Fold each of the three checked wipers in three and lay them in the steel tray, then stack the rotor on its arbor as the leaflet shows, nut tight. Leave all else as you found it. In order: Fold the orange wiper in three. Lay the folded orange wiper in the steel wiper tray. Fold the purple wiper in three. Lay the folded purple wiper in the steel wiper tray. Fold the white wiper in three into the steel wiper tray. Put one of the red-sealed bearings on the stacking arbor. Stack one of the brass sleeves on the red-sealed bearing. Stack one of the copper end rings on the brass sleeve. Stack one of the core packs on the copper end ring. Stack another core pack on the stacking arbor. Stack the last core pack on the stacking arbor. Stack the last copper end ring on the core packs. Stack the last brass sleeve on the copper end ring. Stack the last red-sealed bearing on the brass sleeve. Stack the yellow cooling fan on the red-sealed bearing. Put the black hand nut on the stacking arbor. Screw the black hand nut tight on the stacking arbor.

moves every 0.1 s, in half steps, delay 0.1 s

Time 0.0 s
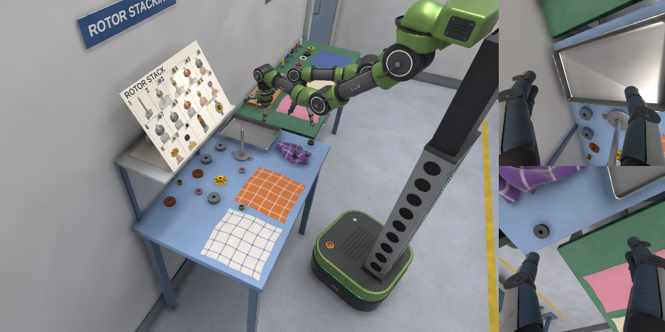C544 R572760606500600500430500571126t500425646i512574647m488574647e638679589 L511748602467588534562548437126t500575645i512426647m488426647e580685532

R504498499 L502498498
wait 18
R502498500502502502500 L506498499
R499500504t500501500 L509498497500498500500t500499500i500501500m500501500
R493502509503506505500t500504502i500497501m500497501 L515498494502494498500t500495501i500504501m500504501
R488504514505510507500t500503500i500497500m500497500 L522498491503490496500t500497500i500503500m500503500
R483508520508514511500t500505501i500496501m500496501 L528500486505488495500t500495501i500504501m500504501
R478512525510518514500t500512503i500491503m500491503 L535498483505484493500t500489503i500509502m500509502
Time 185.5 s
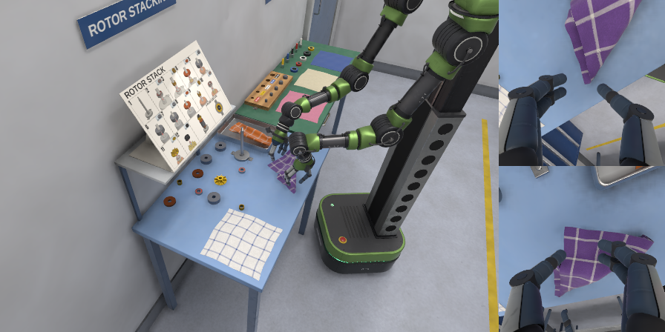C544 R538773544498600499564502577047t500468646i512532647m488532647e625694596 L556773501479598499594521525045t500532646i512470647m488469647e637698502

R500514498 L500512502
L502506502
R502502500
hold
hold
R502504502 L502504502501502496500
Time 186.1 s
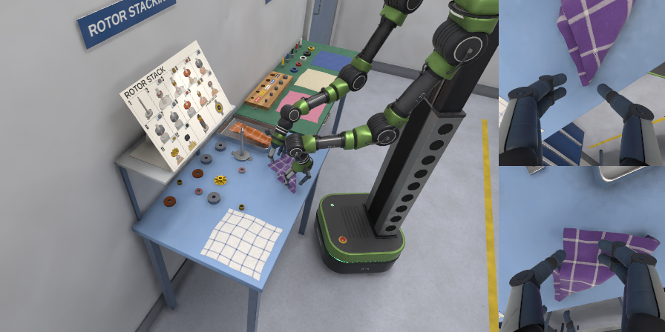C544 R538775543500600500565500576047t500468646i512532647m488532647e623693594 L556775501482598498596518522045t500532646i512470647m488469647e633697502

R502510500500500498500 L501510504499502494500
R502516500502500498500 L501516506500500490500
R502520500 L501522506500500486500
R502524502502500498500 L501524506501500484500
R502526502 L501524506501500484500
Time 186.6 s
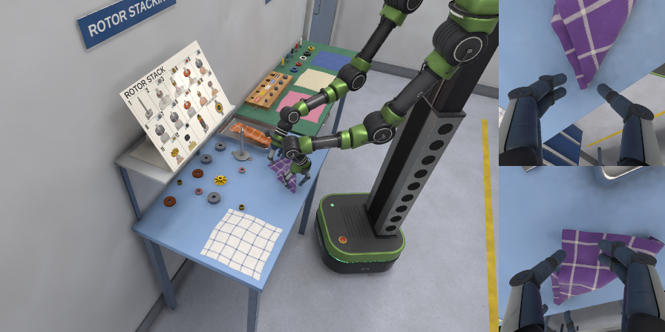C544 R538778543501600501565499576047t500468646i512532647m488532647e621692594 L555778502488599499597512521045t500532646i512470647m488469647e629695502

R502522500502500498500 L501522508500500486500
R502518500 L503518507500500488500
hold
L504504503
hold
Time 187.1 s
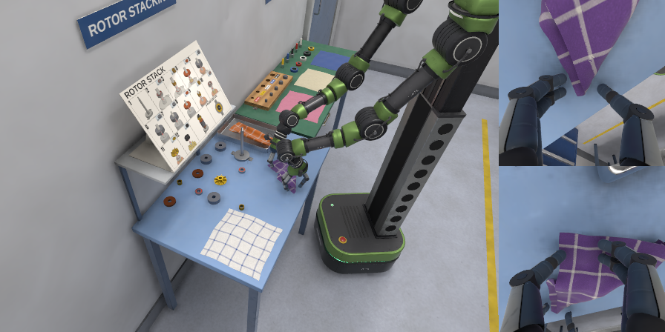C544 R538782543502600502565497576047t500468646i512532647m488532647e619690592 L556782503497600499598503521045t500532646i512470647m488469647e619690502

hold
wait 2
R502502502 L502502500
R502506502 L502504500
R502508502 L502506500
R502508500 L502506500
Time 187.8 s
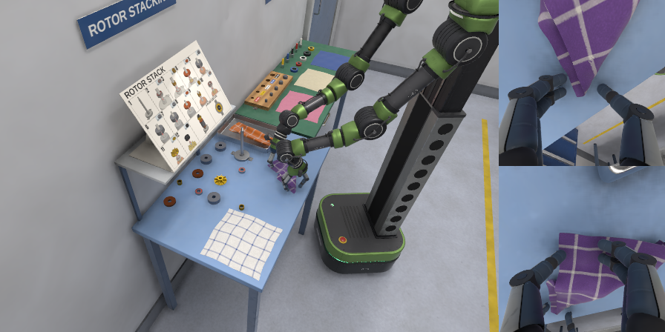C544 R538783543502600502565497576047t500468646i512532647m488532647e618690592 L556783503497600499598503521045t500532646i512470647m488469647e618689502

R502508500 L502508500
R504508501 L502508500
R504508503 L502510500
R504508503t500499500
L502506500
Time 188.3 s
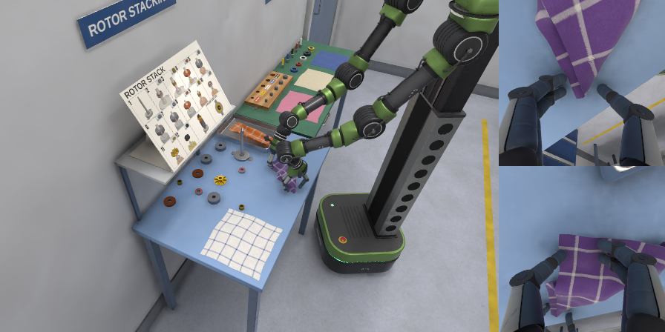C544 R537784543501600502565498576046t500468645i512532647m488532647e617689591 L556784503498600499598503521045t500531645i512470647m488469647e617688502

Rt500498500
hold
hold
Rt500497501 Lt500500501
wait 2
Rt500498501 Lm500501499
R506508503t500504500i500496499m500496499 Lt500496499i500503499m500504499
Rt500509498i500492498m500492498 Lt500492498i500507499m500507499
R506506503t500513497i500489498m500489498 Lt500487497i500510498m500510498
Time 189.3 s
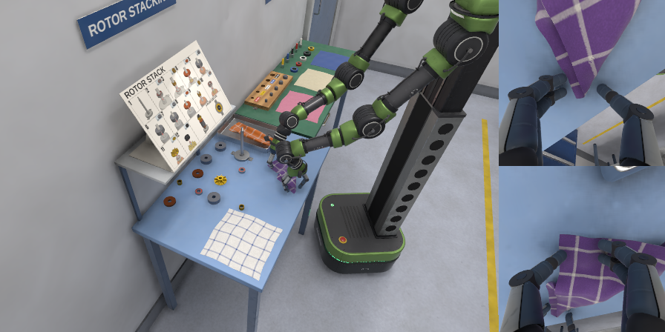C544 R537784543501600501565499576045t500469645i512531646m488531647e617689591 L556784503498600499598502521044t500531645i512470646m488471646e616688502

R506506503t500513497i500490498m500490498
Ri500493499m500493499 Lt500489497i500508498m500509498
R504504503t500502500i500496500m500496500 Lt500507503i500495502m500495502
R504504503t500498502i500499501m500499501 L502502502t500512504
R504506503t500497503i500501502m500501502 L502504500t500514505i500491503m500491503
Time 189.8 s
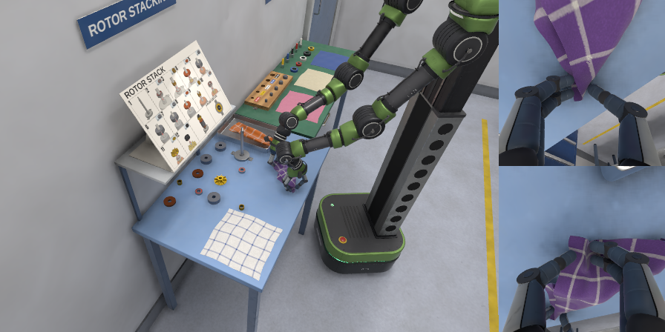C544 R537785543501600502565498576018t500484642i512519644m488519644e617689591 L556785503497600499598503521020t500518642i512480644m488481645e617688502

Rt500496503 L504508501t500513504i500495501m500496501
Lt500510503i500501500m500501500
Rt500495502i500503501m500503501 Lt500510503
R506508503t500492502i500505501m500505501 L508508501t500510503
R506506503t500490502i500506501m500507501
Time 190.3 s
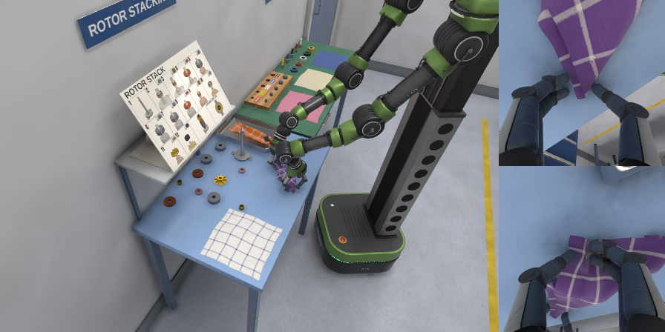C544 R537784543501600502565498576019t500483643i512519645m488519645e616689591 L555784503497600499598503521033t500524645i512474647m488475647e616688502

Rt500490502i500506501 Lt500510503
Rt500490502i500506501m500506501 Lt500510502
Rt500493502i500503501m500502501 Lt500504501m500501500
R506506501t500499501i500500501m500499500 Lt500497499i500503499m500504499
Rt500505499i500495499m500495499 L508508501t500493498i500506499m500506499
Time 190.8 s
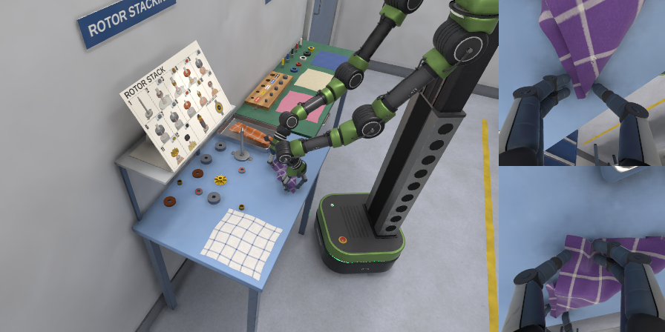C544 R537784543501600502565498576032t500476644i512525646m488525646e617689591 L555784503497600499598503521033t500525646i512475647m488475647e616688502

Rt500510498i500491498m500491498 Lt500493498m500505498
Rt500514496i500489497m500489497 Lt500493499i500505499m500505499
R504506503t500513496i500489497m500489497 Lt500489497i500508498m500508498
Rt500507499i500494499m500494499
R504504503t500500501i500498501m500498501 L504504501t500496499i500505499m500504499
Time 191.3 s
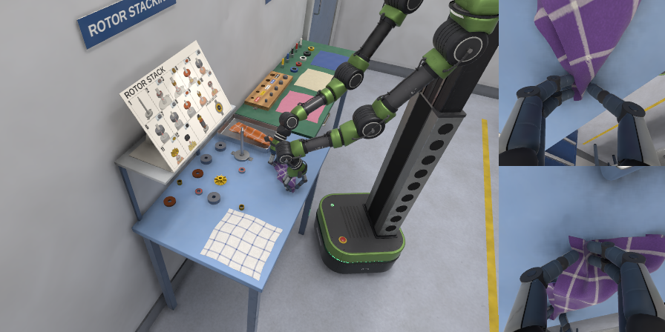C544 R537785543501600502565497576008t500489641i512514643m488514643e617689591 L556785503498600499598503521016t500515643i512482645m488483645e616688502

Rt500496503i500501502m500501502 L504504501t500501502i500501501m500501501
R504504501t500495503i500502502m500502502 L504504501t500503502i500499501m500498501
R504506501i500503502m500503502 L504506501t500504502
Rt500496502 Lt500504502i500498501m500498501
Rt500496502i500503502m500503502
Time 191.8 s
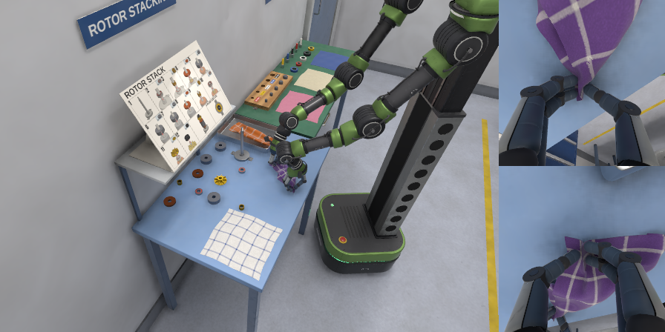C544 R537785543501600502565498576006t500489643i512512644m488512644e616689591 L555785503497600499598503521008t500511642i512486645m488487645e616688502

Ri500504502m500504502 Lt500505503i500497502m500497502
Rt500496502
Rt500495502i500504502m500504502 Lt500506503m500496502
R506508503t500493502i500506502m500506502 Lt500508502i500496501m500495501
Rt500492502i500507502m500507502 L504506501t500509502
R506508503t500492502i500507502 Lt500509503i500495502m500495502
Rt500492502i500507502m500507502 Lt500510503i500495502m500495502
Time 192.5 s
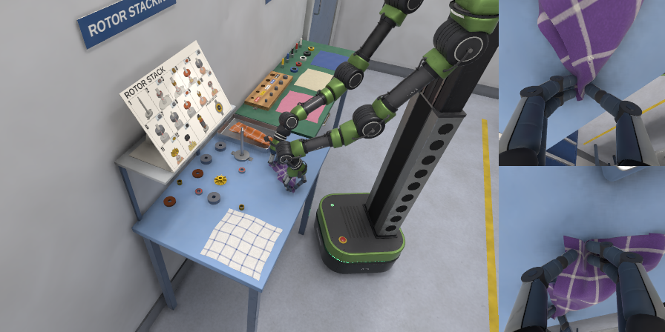C544 R537784543501600502565498576013t500485644i512515645m488515645e616689591 L555785503497600499598503521012t500513643i512484645m488484645e616688502

R506506503t500494502i500505502m500504502 Lt500506502i500497501m500497501
Rt500494502m500504502 L506508501t500501501i500501500m500501500
Rt500499501i500501501m500501501 Lt500497500i500504499m500504499
Rt500504499i500497499m500497499 Lt500496499i500505499m500505499
Rt500508497i500494498m500494498 L504506501t500495498i500505498m500506498
Rt500514495i500489497m500489497 Lt500490496i500508497m500508497
